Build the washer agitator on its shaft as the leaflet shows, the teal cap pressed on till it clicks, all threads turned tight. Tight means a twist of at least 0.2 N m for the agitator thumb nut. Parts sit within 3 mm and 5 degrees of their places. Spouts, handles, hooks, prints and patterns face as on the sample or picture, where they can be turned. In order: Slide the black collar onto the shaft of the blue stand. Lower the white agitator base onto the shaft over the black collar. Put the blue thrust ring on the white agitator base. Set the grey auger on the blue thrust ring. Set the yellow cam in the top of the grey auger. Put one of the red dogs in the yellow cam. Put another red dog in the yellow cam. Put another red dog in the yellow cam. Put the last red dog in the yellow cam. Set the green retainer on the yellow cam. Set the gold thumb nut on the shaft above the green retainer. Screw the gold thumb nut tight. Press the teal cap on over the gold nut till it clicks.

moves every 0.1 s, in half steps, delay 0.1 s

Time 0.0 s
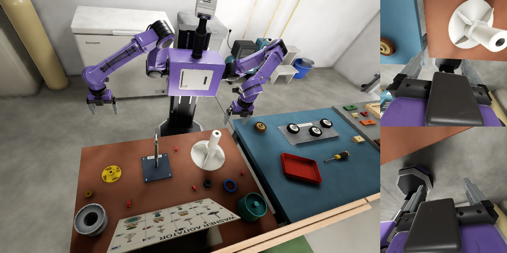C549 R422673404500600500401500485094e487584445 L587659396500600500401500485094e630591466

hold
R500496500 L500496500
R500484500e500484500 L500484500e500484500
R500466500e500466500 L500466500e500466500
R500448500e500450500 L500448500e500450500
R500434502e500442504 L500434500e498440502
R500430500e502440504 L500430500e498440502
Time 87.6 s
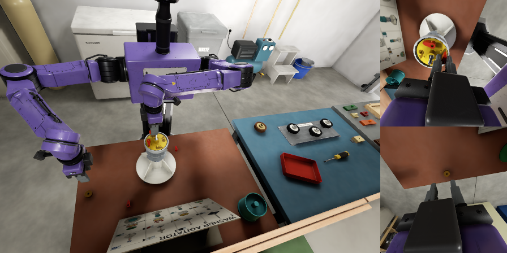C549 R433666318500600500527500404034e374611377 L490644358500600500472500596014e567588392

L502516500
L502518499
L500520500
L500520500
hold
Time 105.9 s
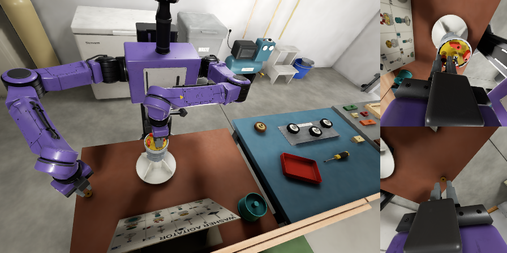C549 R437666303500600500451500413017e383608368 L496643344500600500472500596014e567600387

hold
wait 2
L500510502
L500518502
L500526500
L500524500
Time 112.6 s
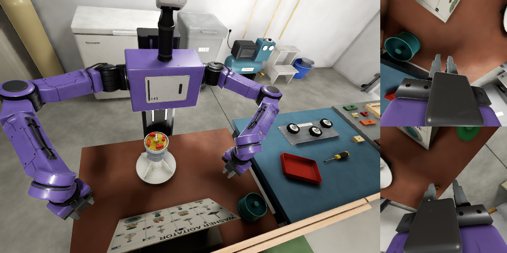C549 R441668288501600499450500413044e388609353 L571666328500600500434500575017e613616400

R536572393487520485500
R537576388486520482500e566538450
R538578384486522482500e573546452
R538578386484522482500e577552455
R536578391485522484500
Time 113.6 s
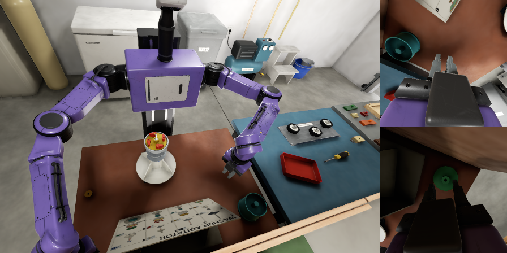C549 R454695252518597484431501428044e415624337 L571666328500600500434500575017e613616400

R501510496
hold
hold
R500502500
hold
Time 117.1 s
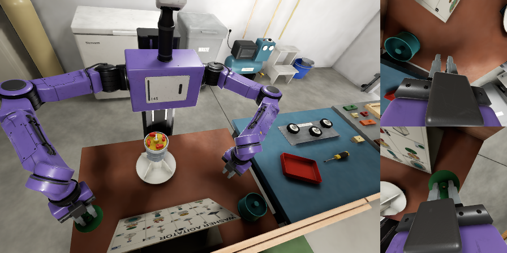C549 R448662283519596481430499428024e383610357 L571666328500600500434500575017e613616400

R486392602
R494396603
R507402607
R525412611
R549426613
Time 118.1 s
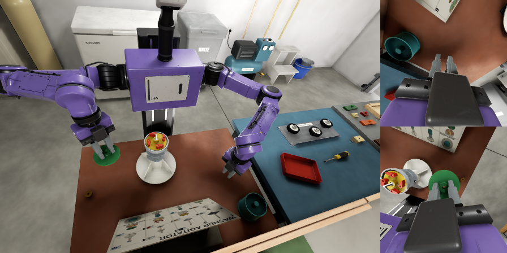C549 R457631322519596481430499428024e377604367 L571666328500600500434500575017e613616400

R620500593
R618500592e577432455
R616500590e586432457
R611502584e590436460
R589514567
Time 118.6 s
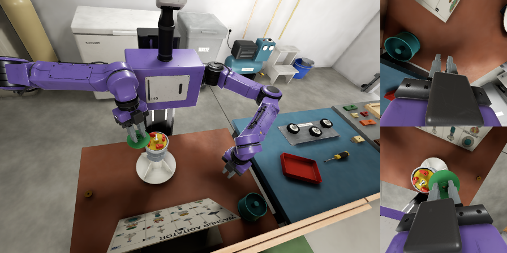C549 R482631341518597481430499428024e389591359 L571666328500600500434500575017e613616400

R561524547
R533526526
hold
hold
hold
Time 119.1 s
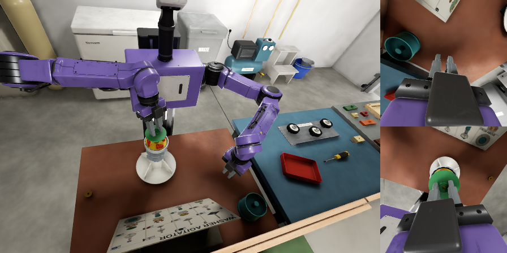C549 R493634350518597482430500428024e400584355 L571666328500600500434500575017e613616400

R502502500
hold
hold
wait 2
R500508502
R499518504
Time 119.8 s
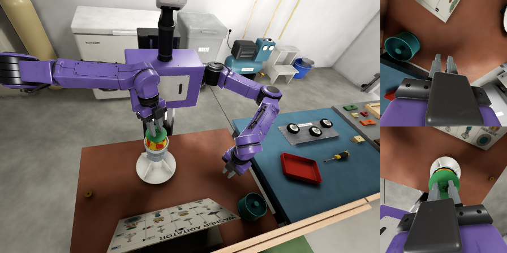C549 R494634350519597482430500428024e400584355 L571666328500600500434500575017e613616400

R499528504
R500534502
R500540502
R500540500
R500532500
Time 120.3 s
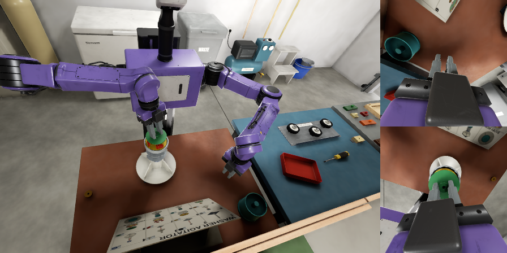C549 R494639351519597482430500428024e400586354 L571666328500600500434500575017e613616400

hold
hold
hold
hold
R500500500500500500518
hold
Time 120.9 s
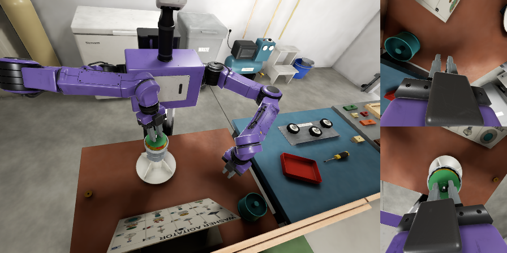C549 R494643351519597482430500428024e400587353 L571666328500600500434500575017e613616400

hold
hold
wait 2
R500472502500500500504e499496504
R494448499e493492511
R469436484501496502500
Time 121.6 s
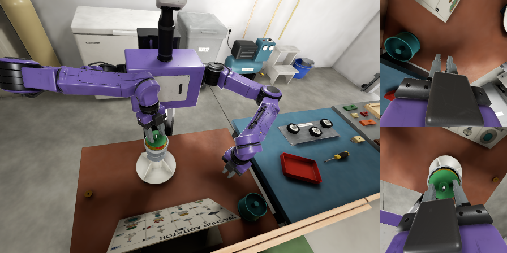C549 R494643351519597482430500428044e400587353 L571666328500600500434500575017e613616400

R436446466503490503500
R406470447505484505500
R384498435506480508500
R380530434508478510500
R383560437507476512500e425586538
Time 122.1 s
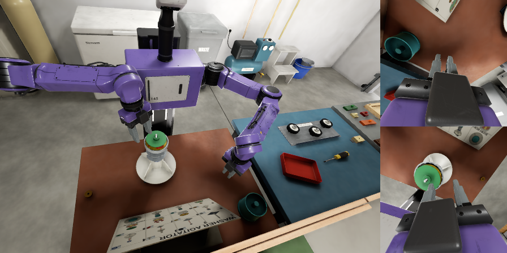C549 R479634343518597486436500423046e389592359 L571666328500600500434500575017e613616400

R393584441505476512500e436590536
R400602445505478512500
R403612448505478512500
R405616450505478512500
R407616451503478511500
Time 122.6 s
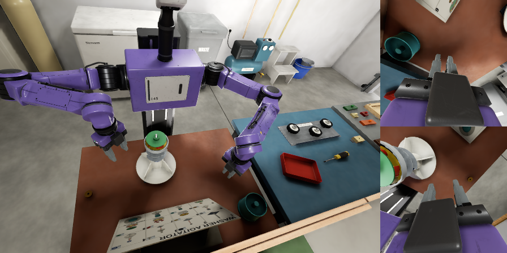C549 R459651332513599493449500414046e376608366 L571666328500600500434500575017e613616400

R408616453503478511500
R408616453503478511500
R409618451503478511500
R407616451503478511500
R409616451503478511500
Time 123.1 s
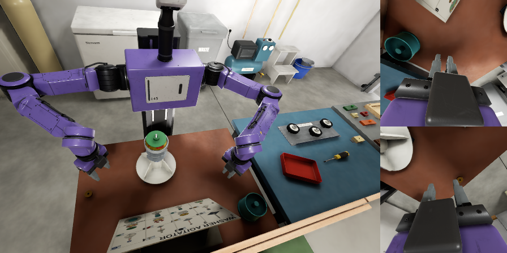C549 R444671323508600497461500408046e371617373 L571666328500600500434500575017e613616400

R412614454503480511500
R422610459502482511500
R442596470502486509500
R463580481
R482552489
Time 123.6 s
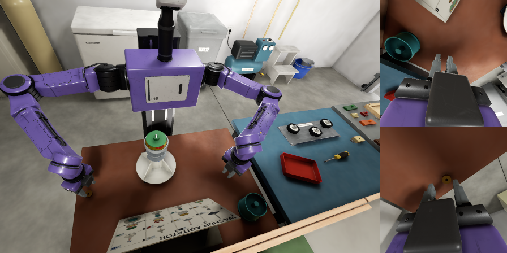C549 R427694314501600500474500403046e371620374 L571666328500600500434500575017e613616400

R493530496
hold
hold
hold
hold
hold
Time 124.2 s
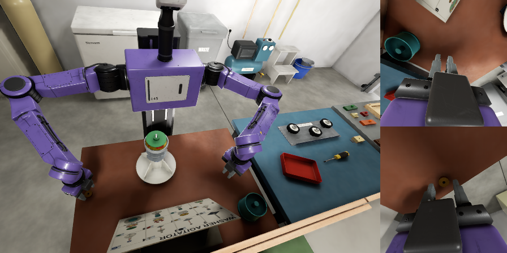C549 R426699313500600500475500403046e371621373 L571666328500600500434500575017e613616400

R500516500
R498534500
R498546500
R498546500
R500534500
hold
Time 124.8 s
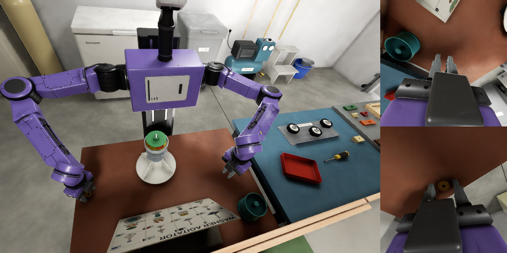C549 R425705313500600500475500403046e372621371 L571666328500600500434500575017e613616400

hold
hold
hold
R500500500500498500460
R500500500500498500460
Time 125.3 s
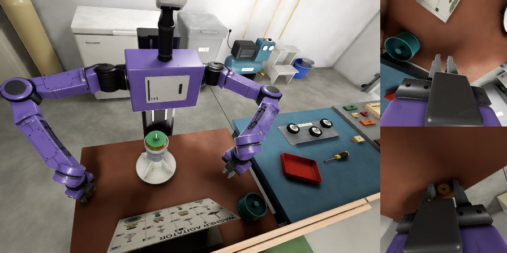C549 R425707313500600500475500403046e373621370 L571666328500600500434500575017e613616400

R500500500500500500460
R500500500500500500490
R500500502500500500490
R500500502500500500490
hold
R500500500
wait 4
R504474501
R509448504500496500500
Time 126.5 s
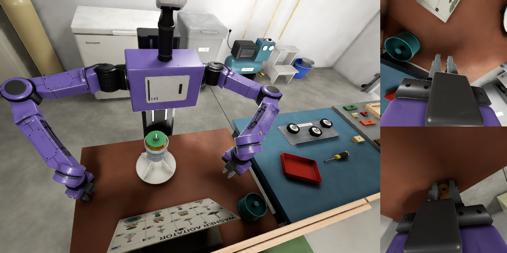C549 R425707313500600500476500403028e373621370 L571666328500600500434500575017e613616400

R529418515500490500500
R549400528500482500500
R569394539500476500500
R579392546500472500500
R585392547500468500500
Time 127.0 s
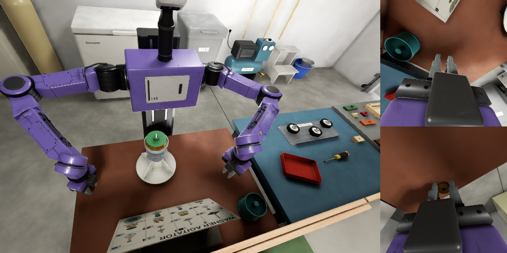C549 R430695316500600500481500402028e371619372 L571666328500600500434500575017e613616400

R587392550500468500500e517478471
R587392550502468500500
R587392550502468500500
R587392550502468500500
R589392550500468500500
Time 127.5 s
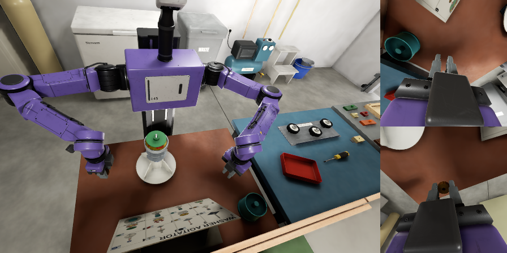C549 R448672326500600500503500400028e375615367 L571666328500600500434500575017e613616400

R589392550500468500500
R589394550500468500500
R590396553500468500500
R594402553500468500500
R599410557500468500500e580428459
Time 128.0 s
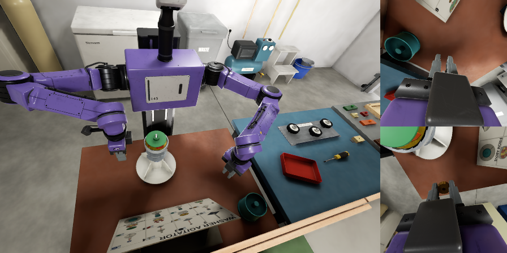C549 R463654334500600499522499403028e384602358 L571666328500600500434500575017e613616400

R605418560502468499500
R610428563502468499500
R609440561502470499500
R589468550500476498500
R563494536500484498500e559484479
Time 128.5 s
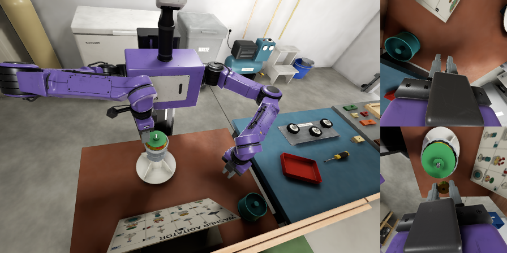C549 R485636346500600500545500411028e402588351 L571666328500600500434500575017e613616400

R536508521
R517510508500496498500
R506506501
hold
hold
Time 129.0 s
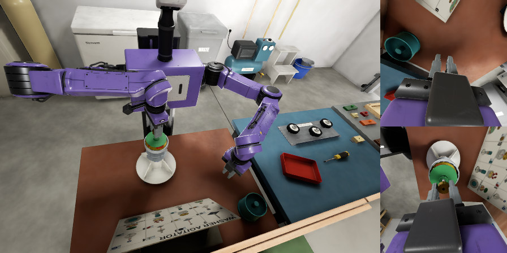C549 R493635351500600500551500414028e409586348 L571666328500600500434500575017e613616400

hold
hold
R498508500
R498514501
R498518501
R500520500
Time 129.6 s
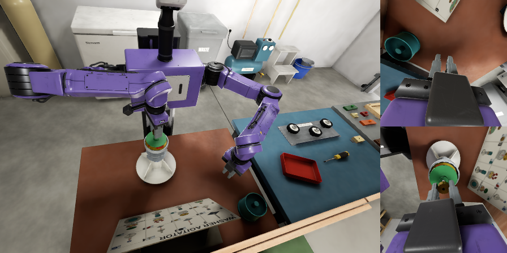C549 R493636351500600500551500414028e409586348 L571666328500600500434500575017e613616400

R500520500
R500518500
R500512500
hold
hold
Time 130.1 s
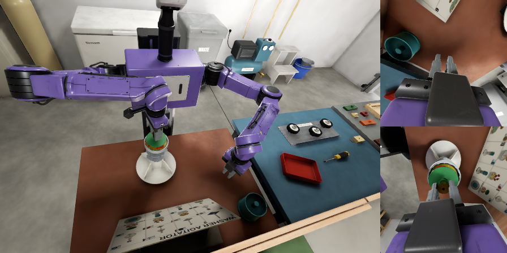C549 R493640351500600500551500414028e409588347 L571666328500600500434500575017e613616400

hold
R500502500500532500500
R500504500500564500500e499478512
R500504500500602500500
R500504500500626500500e502458527
R500504500500642500500
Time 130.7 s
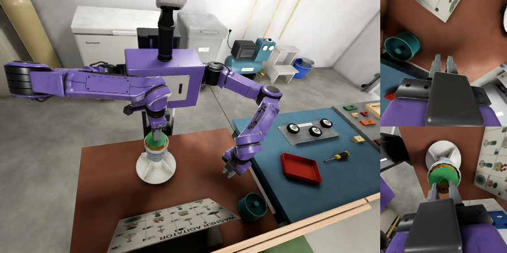C549 R493640351500600500528500404028e409585349 L571666328500600500434500575017e613616400

R500504500500648500500e503450538
R500504500500650500500
R498504500500650500500e508446543
R498504500500652500500
R498502500500652500500e515444549
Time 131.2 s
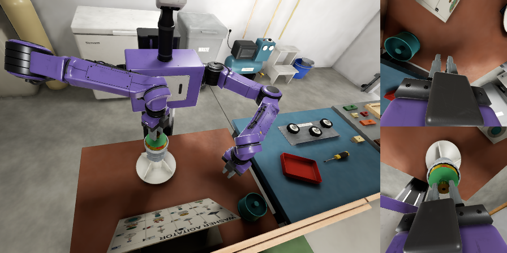C549 R493640351500600500437500422028e410575356 L571666328500600500434500575017e613616400

R498502500500652500500
R498502500500650500500e523444557
R498502500500650500500e523454551
R498502500500652500500e520462546
R498504500500652500500
